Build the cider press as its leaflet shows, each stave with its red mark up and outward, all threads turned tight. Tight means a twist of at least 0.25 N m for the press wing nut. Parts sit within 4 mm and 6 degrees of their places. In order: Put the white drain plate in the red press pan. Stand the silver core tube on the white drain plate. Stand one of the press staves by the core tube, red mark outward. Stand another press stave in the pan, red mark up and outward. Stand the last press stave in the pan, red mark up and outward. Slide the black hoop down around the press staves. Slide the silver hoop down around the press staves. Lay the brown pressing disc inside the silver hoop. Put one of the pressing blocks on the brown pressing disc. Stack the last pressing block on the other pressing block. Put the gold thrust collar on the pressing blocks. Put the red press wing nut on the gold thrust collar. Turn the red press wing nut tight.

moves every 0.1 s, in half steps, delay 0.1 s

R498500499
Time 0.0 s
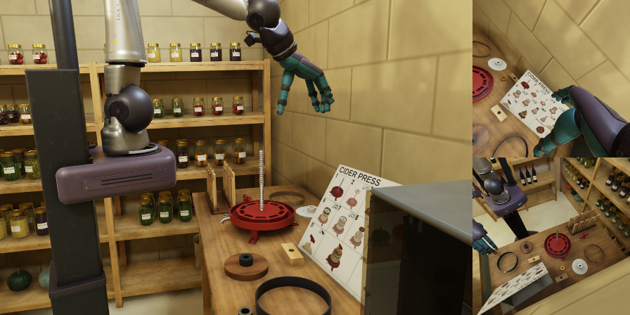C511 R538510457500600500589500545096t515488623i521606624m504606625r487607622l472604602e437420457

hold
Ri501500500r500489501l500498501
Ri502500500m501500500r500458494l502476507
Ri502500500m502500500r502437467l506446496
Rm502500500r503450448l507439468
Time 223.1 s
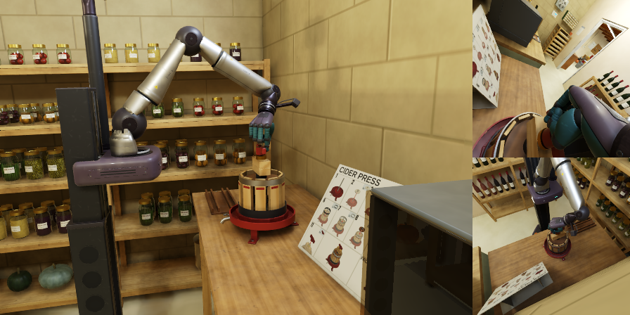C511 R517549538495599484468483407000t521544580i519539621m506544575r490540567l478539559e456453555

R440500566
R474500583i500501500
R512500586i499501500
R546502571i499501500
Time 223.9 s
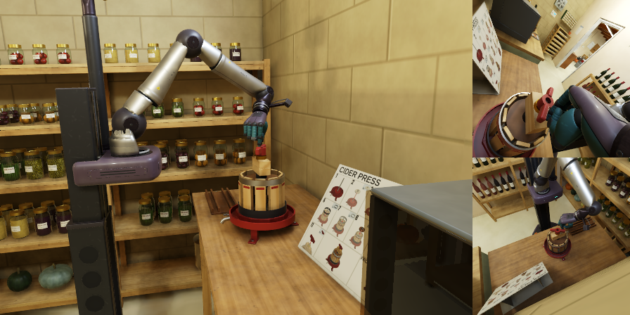C511 R522550556494598484468482407000t521544580i518544623m506544575r490540567l478539559e462460563

R532500415i500498499e517504466
R493502412i500498500e493482462
R456500419
R446500442
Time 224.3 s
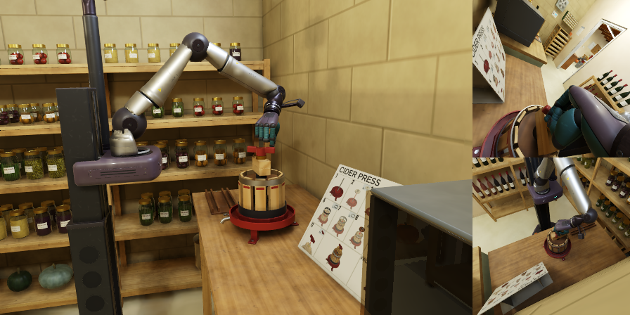C511 R527550543494598484468483407000t521544580i519540621m506544575r490540567l478539559e462458557

R459500467i500499499
Ri500500499
Ri500501500
Ri499504502
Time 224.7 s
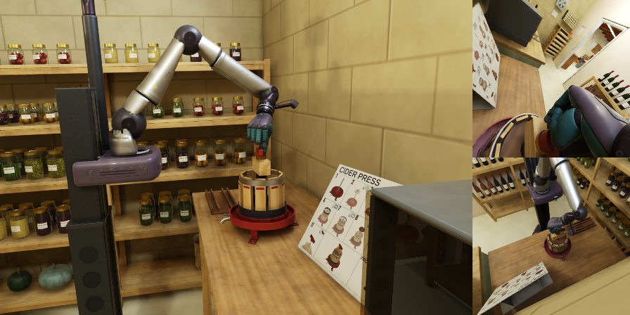C511 R521550537494599484468483407000t521544580i519539620m506544575r490540567l478539559e459455555

hold
R486498498i499502501
R468498499
R452500507
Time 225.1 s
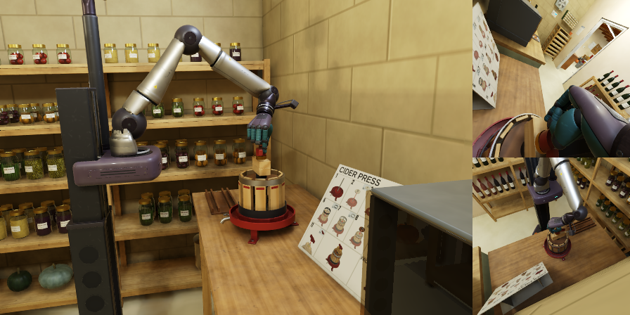C511 R520550537494598484468483407000t521544580i518542622m506544575r490540567l478539559e458454555

R443500518
R449500529
R459498535
R473500537
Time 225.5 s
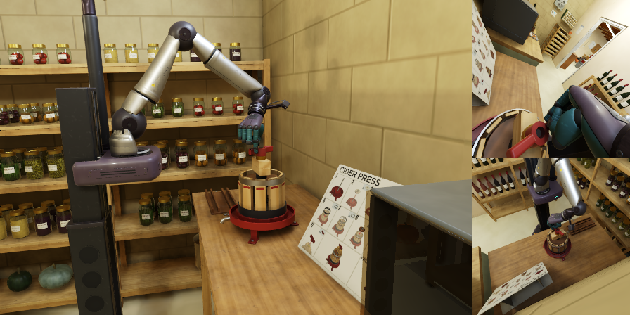C511 R512550540495599484468483407000t521544580i518543622m506544575r490540567l478539559e453451556

R483498534
R491500528
R495500522
R498500516i500497499
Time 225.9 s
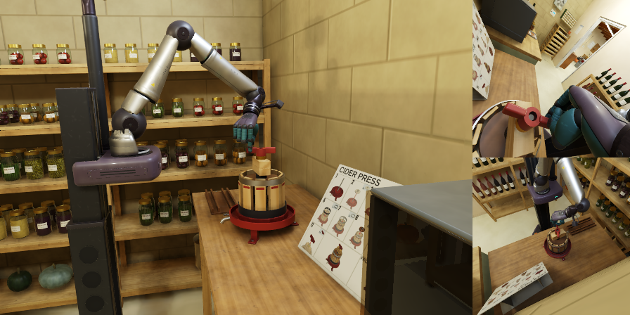C511 R509550546494598483468483407000t521544580i518546624m506544575r490540567l478539559e452451558

R498498510500500500500
Ri501494497
Ri501494497
R498500502i501493497
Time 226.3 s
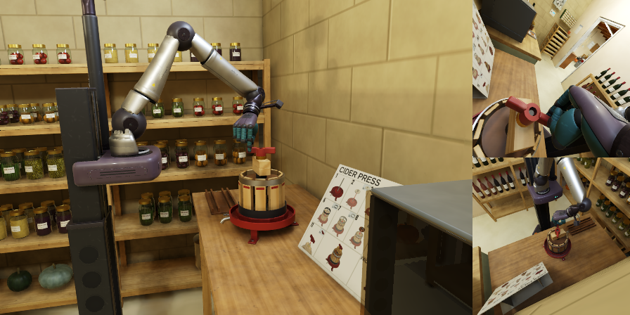C511 R509550547494598483468482407000t521544580i517548624m506544575r490540567l478539559e452451558

hold
R498498504i501492497
R500498508i502491496
Ri502490496
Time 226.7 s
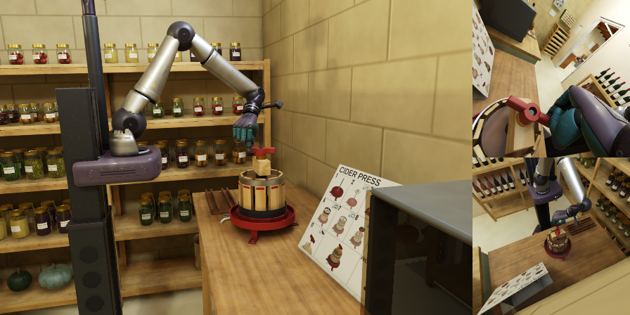C511 R509550548494598483468482407000t521544580i518548624m506544575r490540567l478539559e452451559

hold
Ri501489495
Ri501488495
Ri502488495
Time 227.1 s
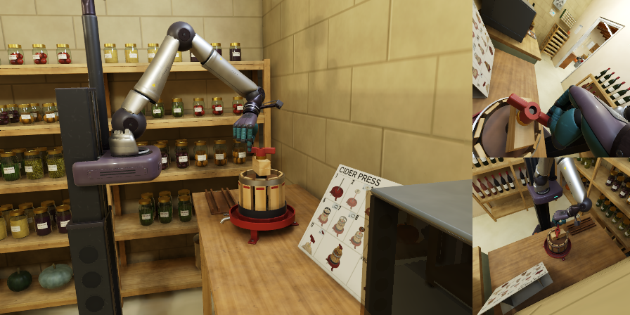C511 R509550548494598483468482407000t521544580i517547624m506544575r490540567l478539559e452451559

Ri503487494
R498498502i502488495
R498496496
R498480492i502489495
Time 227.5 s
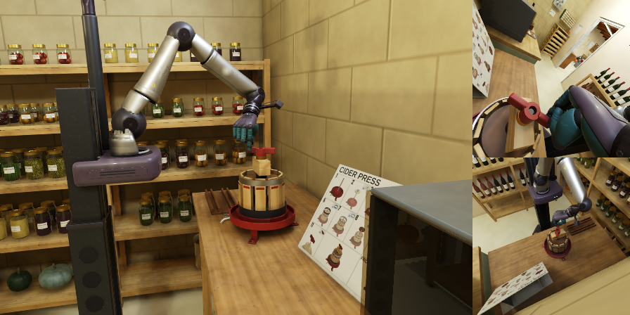C511 R509550548494598483468482407000t521544580i520545624m506544575r490540567l478539559e452451559

R500456492i499490495
R497430482
R489410460i501493496e451466465
R476410427i499502501
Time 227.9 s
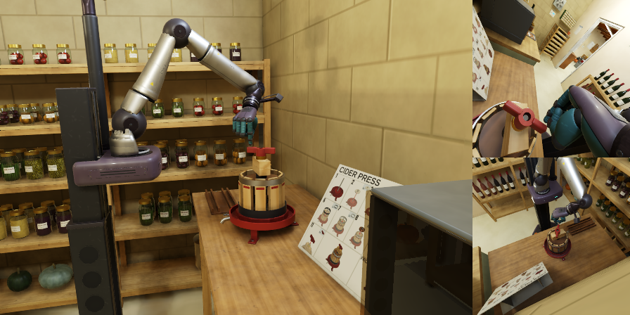C511 R508538544494598483468483407000t521544580i519537619m506544575r490540567l478539559e447447556

R467424399i498507504
R463442385i498508504
R461458379i499505502
R465470391
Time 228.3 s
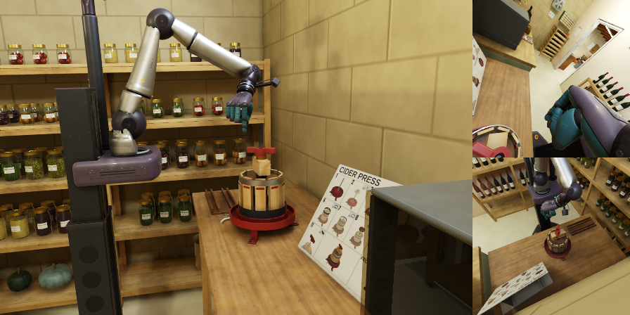C511 R502528524494599484468483407000t521544580i518546624m506544575r490540567l478539559e435441548

R470480413i500502501
R480488437
R483492456
R489494468
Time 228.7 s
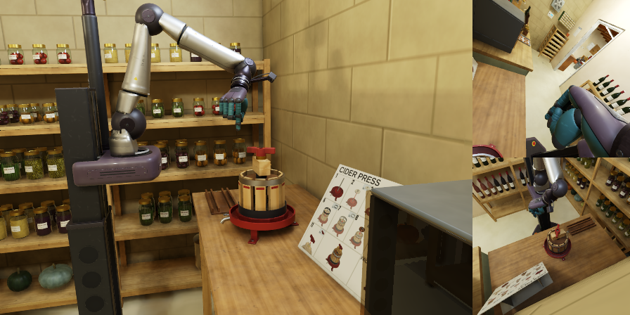C511 R498526514494598484468483407000t521544580i518547624m506544575r490540567l478539559e430439545

hold
hold
hold
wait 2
R496500498
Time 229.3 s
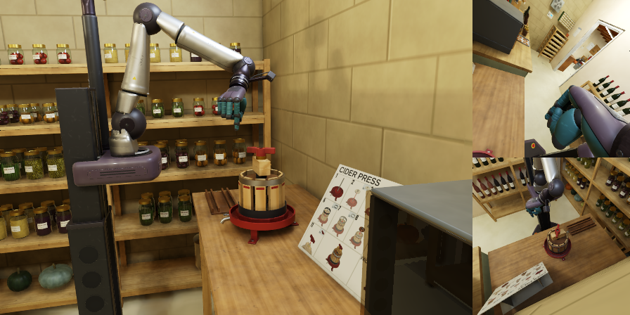C511 R498526512494598483468482407000t521544580i518547624m506544575r490540567l478539559e429439544

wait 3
R498500500i499502501
Rt500501508i499510503m500499504
Rt498492529i500528505m499503521
Rt495468542i501545502m499525542
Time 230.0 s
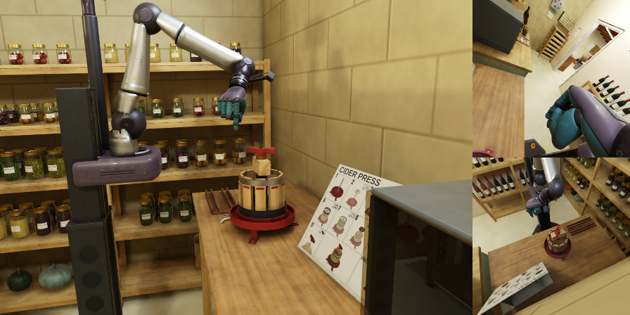C511 R498526512494598483468482407000t521544591i517558627m505543582r490540567l478539559e429439544

Rt495449533i504546497m500549543l501500500
Rt496455515i504527497m501557527
Rt498472500i503516496m501534508
Ri504508498m501519501
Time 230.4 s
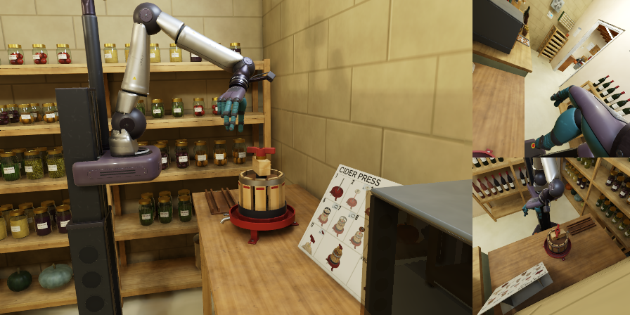C511 R498526512494598483468482407093t515492624i521601626m506599626r490540567l478539559e429439544

Rm501507500
hold
hold
hold
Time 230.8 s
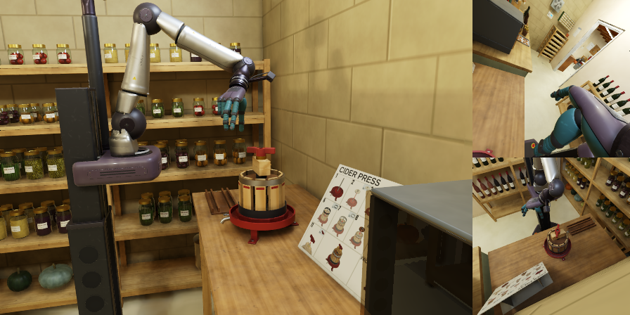C511 R498526512494598483468482407096t515488623i524604625m507606626r490540567l478539559e429439544

hold
hold
hold
hold
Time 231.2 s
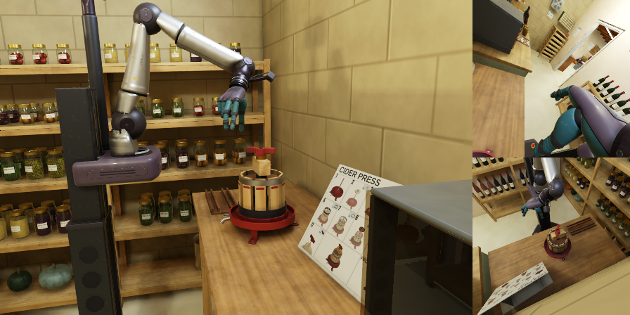C511 R498526512494598483468482407096t515488623i524604625m507606626r490540567l478539559e429439544

hold
